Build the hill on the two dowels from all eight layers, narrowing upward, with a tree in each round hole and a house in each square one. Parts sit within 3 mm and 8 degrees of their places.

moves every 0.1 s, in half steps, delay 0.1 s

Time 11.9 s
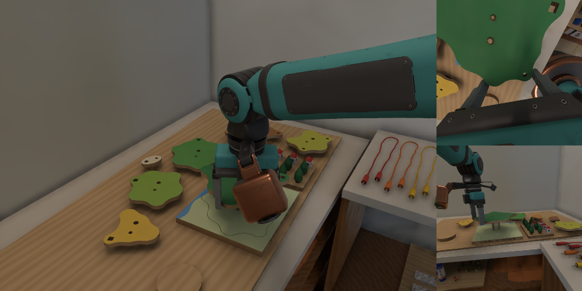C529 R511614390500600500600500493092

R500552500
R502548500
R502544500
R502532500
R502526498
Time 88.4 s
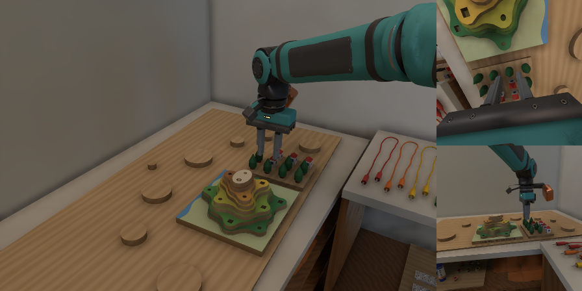C529 R530618448500600500413500550030

R499498498
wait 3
R501506497
R501516497
R501528497
R501534497
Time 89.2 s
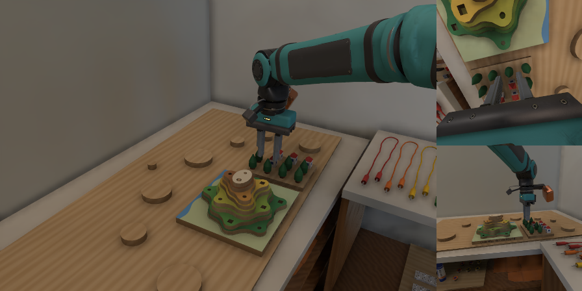C529 R530620448500600500413500550030

R499532498
R499526498500500500500
R499518498
R501512497
hold
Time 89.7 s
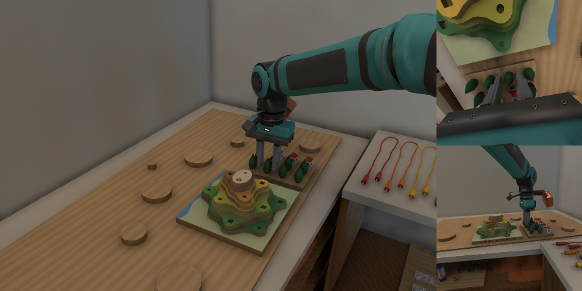C529 R530626448500600500413500550030

hold
hold
R499498498500500500496
hold
R499498498500500500496
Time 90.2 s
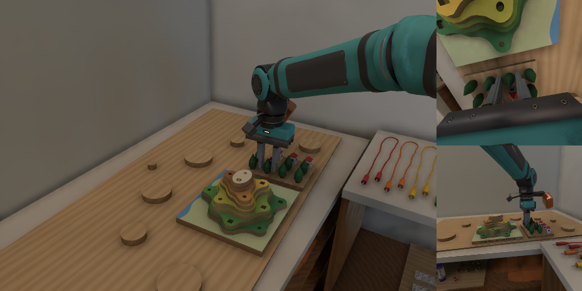C529 R530627448500600500413500550026

hold
R501496497500500500496
hold
R501496497500500500496
hold
hold
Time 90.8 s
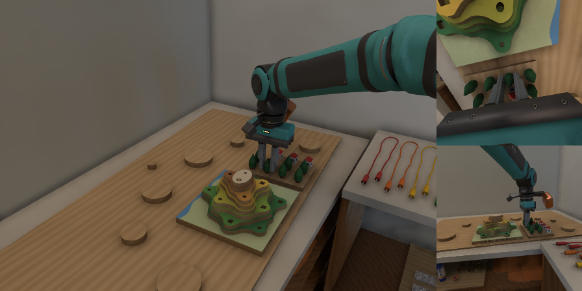C529 R530627447500600500413500550020

hold
R500490500
R499480498
R498462497
R497452490
R486452476
R476464458
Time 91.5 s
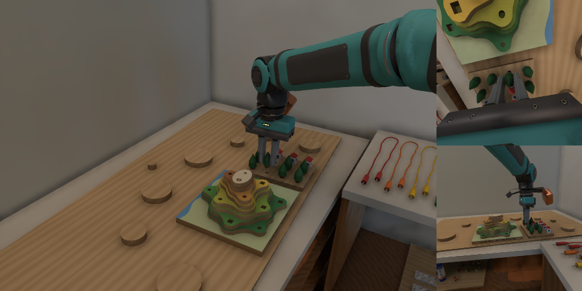C529 R529620446500600500413500550020

R463480440
R459492433
R463502440
R475508457
R486508476
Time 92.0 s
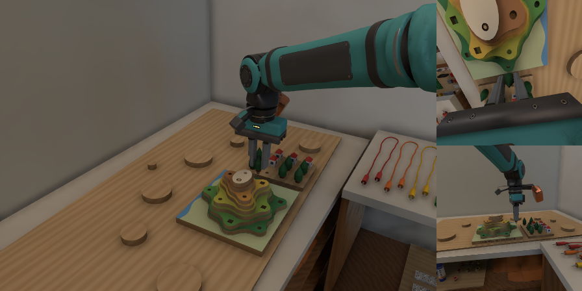C529 R522619434500600500413500550020

hold
hold
hold
R502502499
R502508499
R502512499
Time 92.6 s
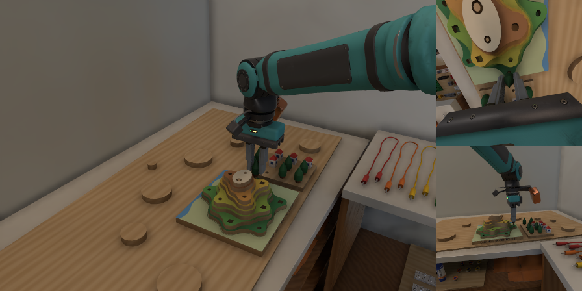C529 R521620433500600500413500550020

R500510500
R500510500
R501510497
R501510497
R501506497
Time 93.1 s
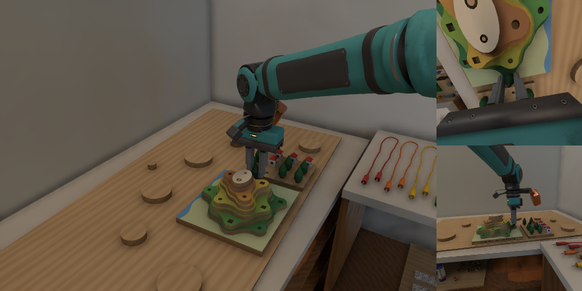C529 R521623433500600500413500550020

hold
hold
hold
R502498499500500500510
hold
hold
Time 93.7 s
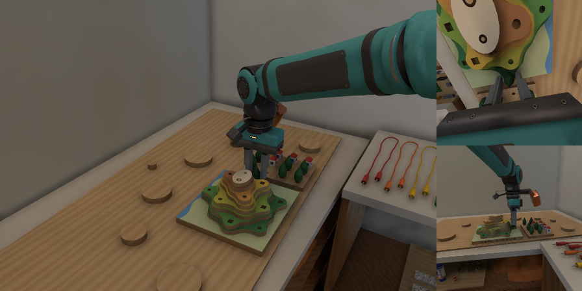C529 R521623433500600500413500550030

R499498498
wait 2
R501486497
R501472497
R503452498500498500500
R509440499500492500500
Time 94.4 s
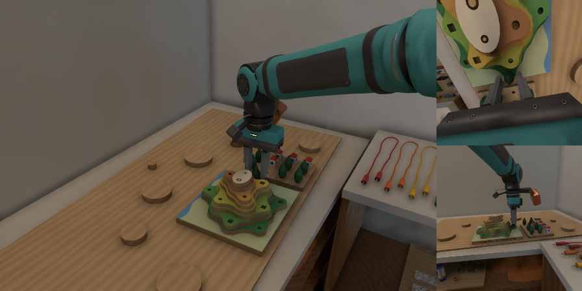C529 R521620433500600500413500550030

R527448503500478500500
R549466505500460500500
R577490510500438500500
R597504512500420500500
R605514512500414500500
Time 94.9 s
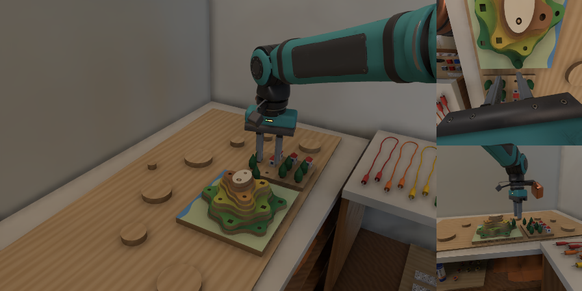C529 R533614435500600499402500518030

R598520510500420500500
R573520508502438500500
R550516506500458500500
R524508502
R511502498500492500500
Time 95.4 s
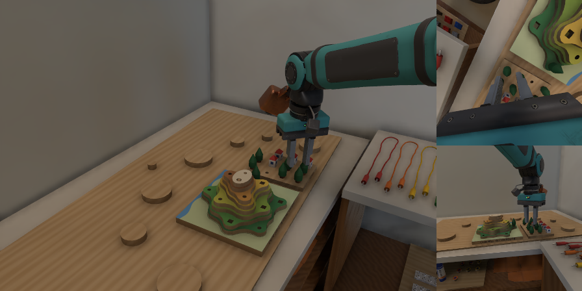C529 R548618437500600499403500474030

hold
hold
hold
R499508498
R499516498
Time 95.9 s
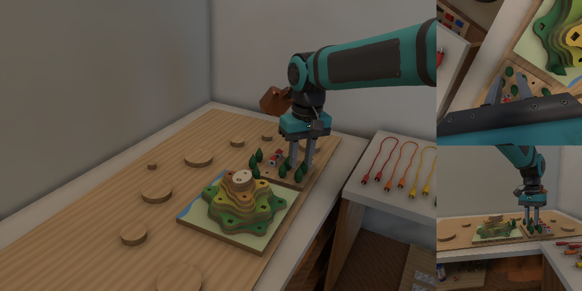C529 R548618437500600500404500474030

R499530498
R501534498
R501532498
R501526498
R501516498
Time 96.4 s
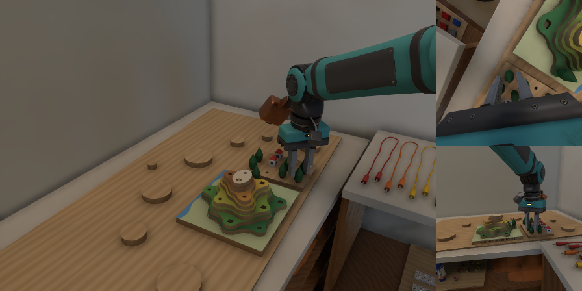C529 R548625437500600500404500474030

R501512498
hold
hold
hold
R499496498500500500496
hold
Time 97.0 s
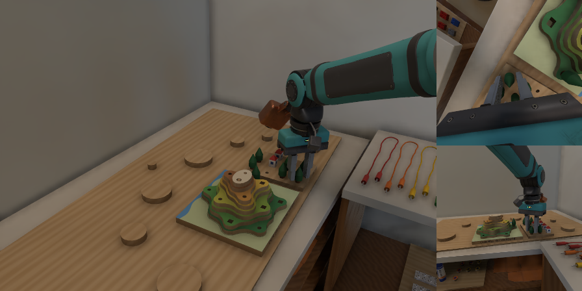C529 R548627437500600500404500474030

hold
R501498498502500501496
hold
R501498498500500500496
hold
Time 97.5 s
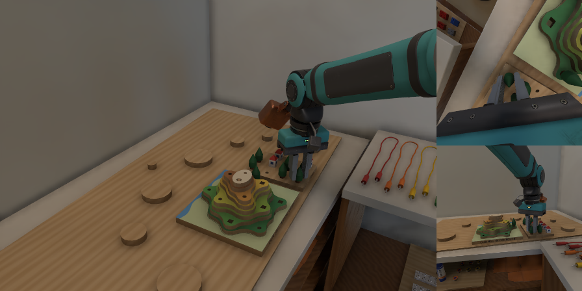C529 R548627437500600500404500474020

R501498498500500500496
hold
hold
hold
R501488498
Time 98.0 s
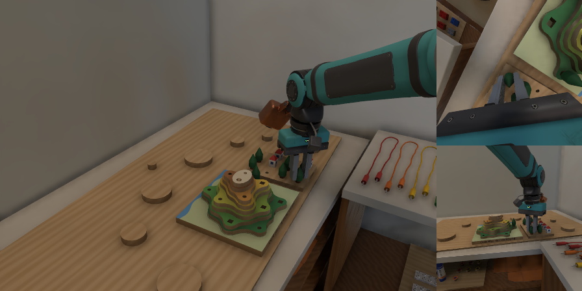C529 R548627437500600500404500474020

R499478498
R499456496
R494440492
R485430477
R474430458
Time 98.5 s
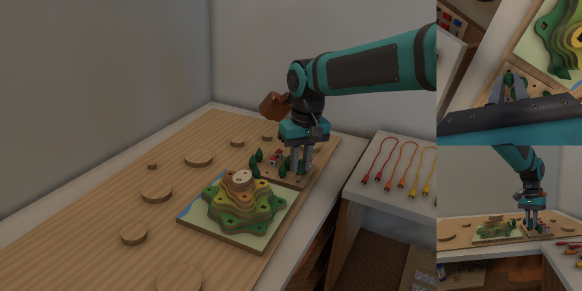C529 R548620436500600500403500474020

R459444431
R444460408
R429480387
R420492374
R418496370
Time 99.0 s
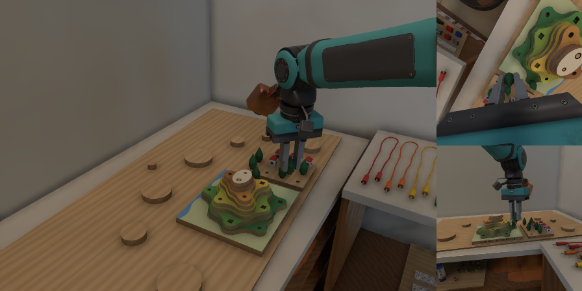C529 R535610416500600501404500474020

R421500372
R431506388
R443516407
R460532435
R474542458
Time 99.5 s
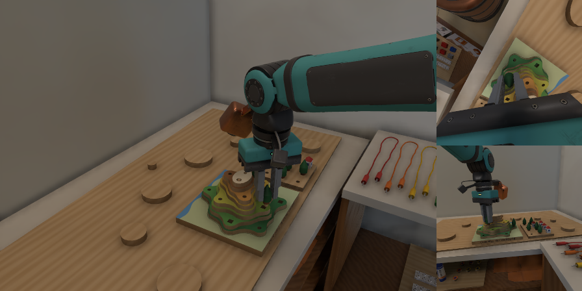C529 R521613393500600501404500474020

R489540478
R496530491
R501514498
hold
hold
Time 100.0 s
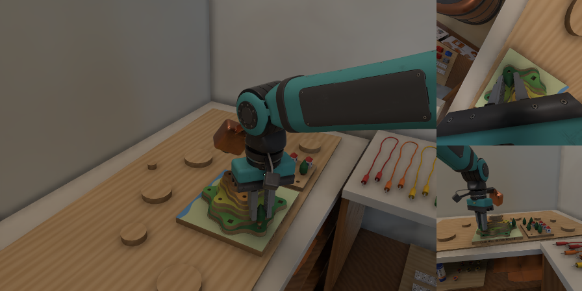C529 R519619391500600500404500474020

hold
R502504499
R502510499
R501514498
R501512498
R501510498
R502510501
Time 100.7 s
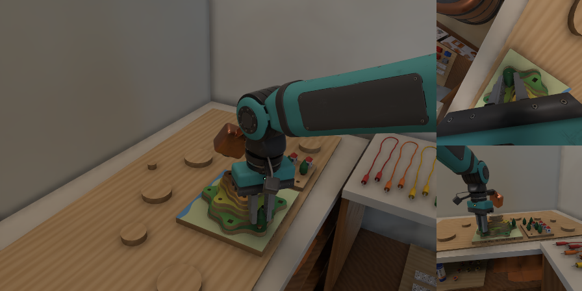C529 R519622391500600500404500474020

R500508500
hold
R501500498
hold
hold
R502498499500502500510
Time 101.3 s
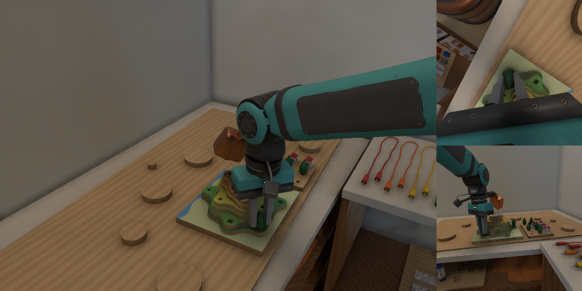C529 R519624391500600500404500474020

hold
hold
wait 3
R501488498
R502474501500498500500
R506448508500496500500
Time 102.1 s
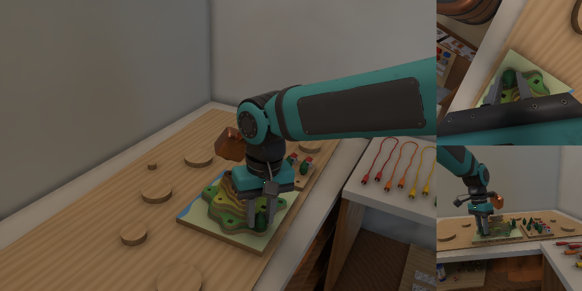C529 R519623391500600500403500475030

R511430520500492500500
R525430538500486500500
R539446561500478500500
R556474589500468500500
R570496609500462500500
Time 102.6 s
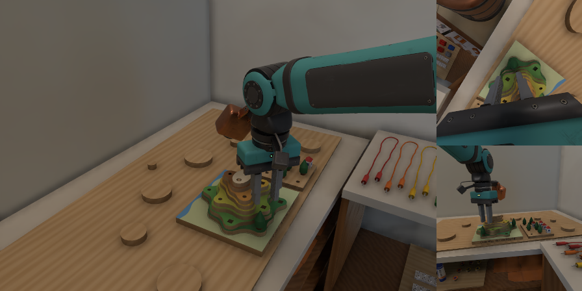C529 R523611397500600500406500467030

R577510624500456500500
R583516628501454498500
R582518631501452498500
R584518630501454498500
R582520629500454500500
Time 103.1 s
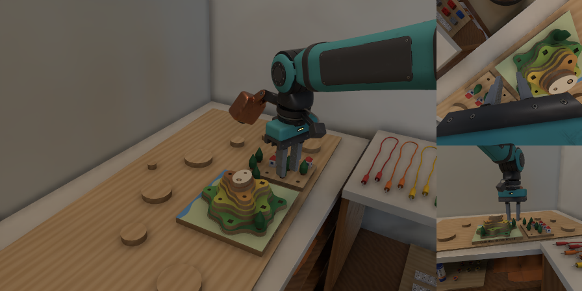C529 R541613426500600499423500436030

R578518623501456499500
R568518607503460500500
R557514588502468499500
R541510562502478499500
R524504539502486499500
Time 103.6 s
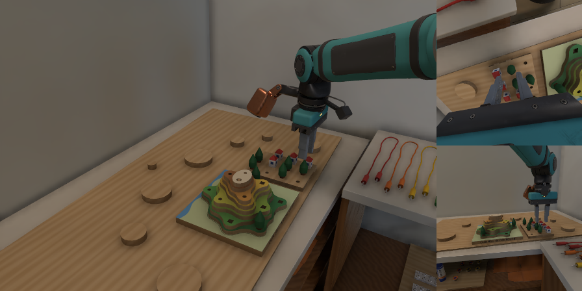C529 R556617450500600499446499416030

R511502517
hold
hold
R499498498500500500500
hold
hold
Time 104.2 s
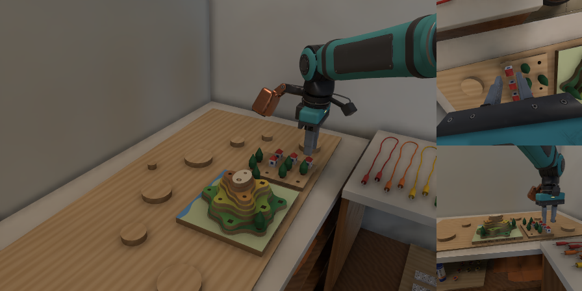C529 R558618454500600500450500414030

R501504497
R501514497
R501528497
R499534498
R499532498
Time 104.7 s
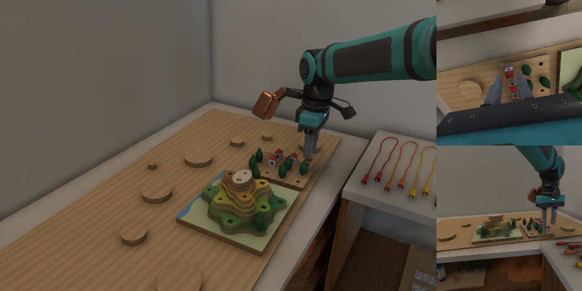C529 R558621454500600500450500414030

R499526498
R499516498
R499510498
R499504498
hold
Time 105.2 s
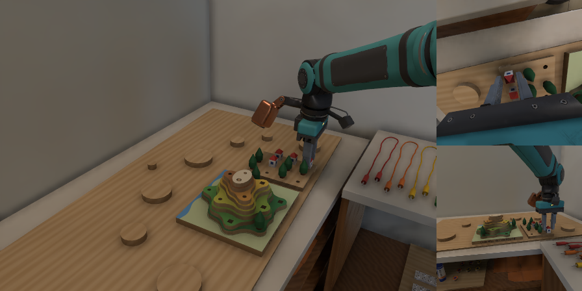C529 R558627454500600500450500414030

R501498497
R501498497500498500496
hold
R499498498500500500496
hold
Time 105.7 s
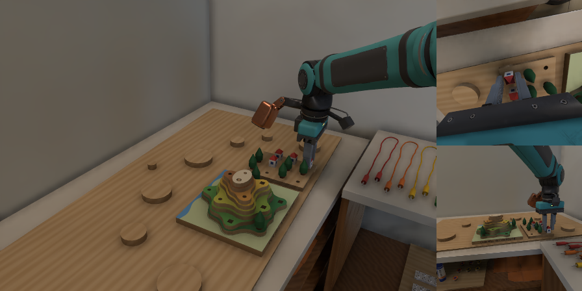C529 R558627454500600500450500413022

R499496498500500500496
hold
R501496497500500500496
hold
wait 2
R499488498
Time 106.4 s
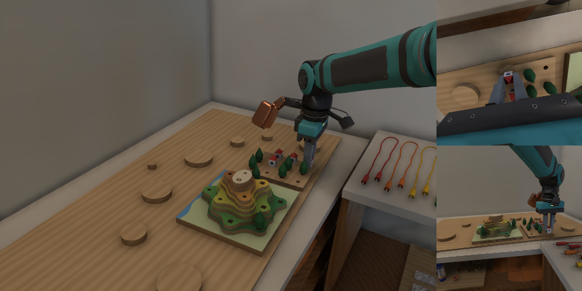C529 R558627454500600500450500413018

R498478497
R498456497
R498440497
R494428490
R489430476
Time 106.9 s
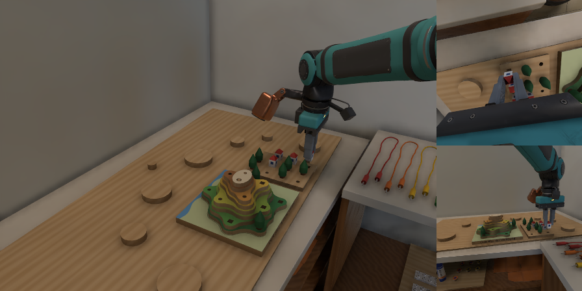C529 R558620454500600500450500413018

R473444453
R459460429
R441480402
R432492382
R425504370
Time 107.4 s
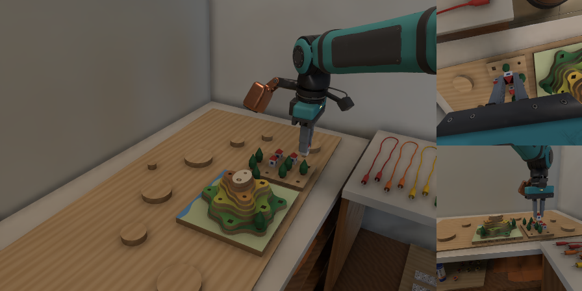C529 R549610438500600500450500413018

R425516370
R433530384
R443542406
R461540432
R475530457
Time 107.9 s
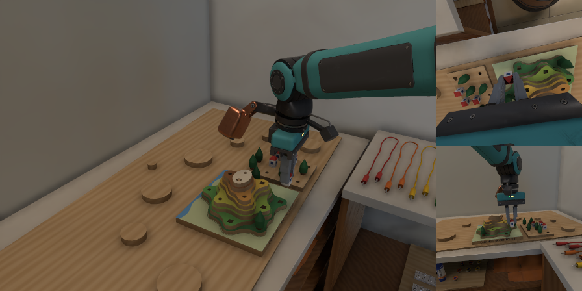C529 R535617415501600500450500413018

R489514477
hold
hold
hold
R500504500
R500508500
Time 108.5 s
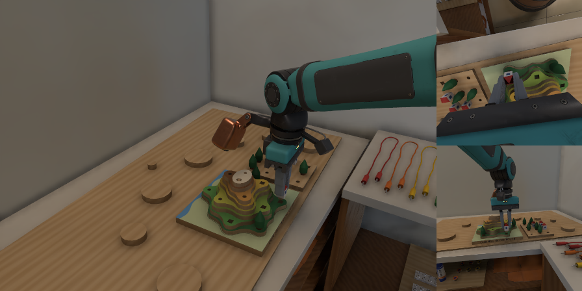C529 R533619412500600500450500413018

R500512500
R501510497
R501512497
R501512497
R502510499
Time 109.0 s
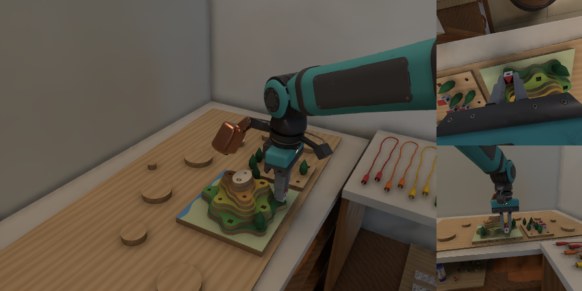C529 R533622412500600500450500413018

R502506499
hold
hold
hold
R499498498500500500512
hold
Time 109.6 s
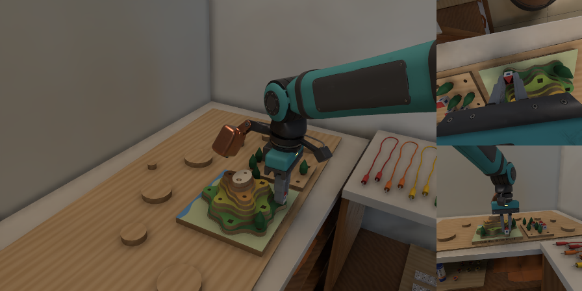C529 R533624412500600500450500413020

hold
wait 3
R502488499
R502476499
R499456505
R496444516
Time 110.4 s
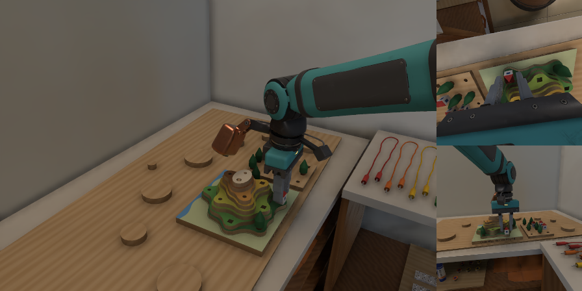C529 R533622413500600500450500413030

R487446538
R481462559
R472480588
R468492609
R463498623
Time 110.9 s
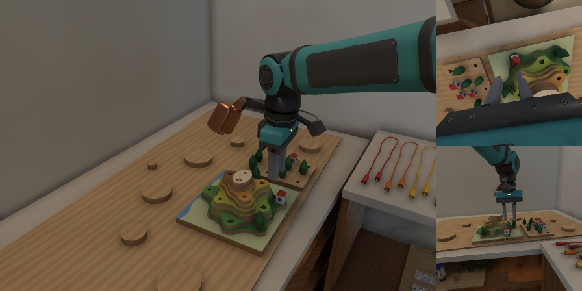C529 R529613424500600499450499413030

R463502623
R468510611
R473518589
R482522564503498501500
R486522540
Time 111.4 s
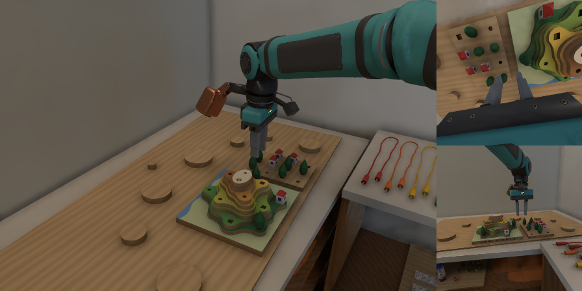C529 R523615447500600499450499413030

R493514520
hold
hold
hold
R500506496
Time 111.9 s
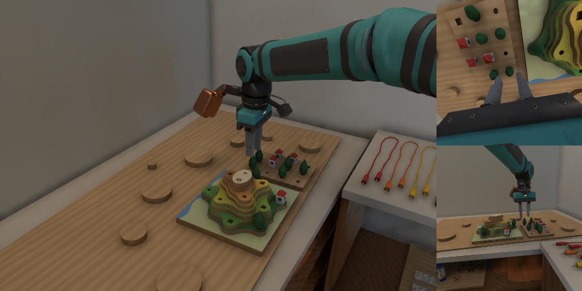C529 R521618453500600500451500413030

R500516496
R501528497500502500500
R501534497
R501534497
R501526497
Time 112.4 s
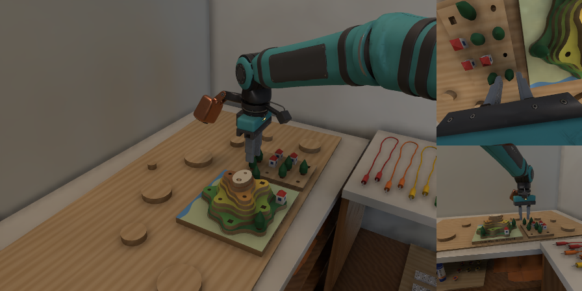C529 R521624453500600500450500413030

R501516497
R500510500
hold
hold
R501498497
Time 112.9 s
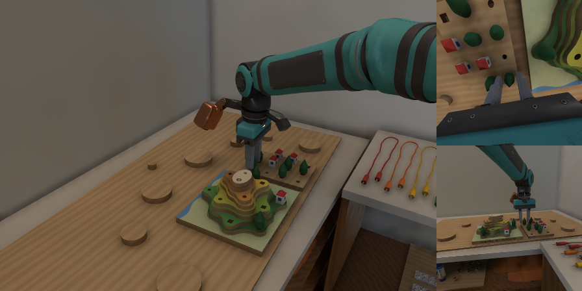C529 R521627453500600500450500413030

R501498497500500500496
hold
R501498497500500500496
hold
R501496497500500500496
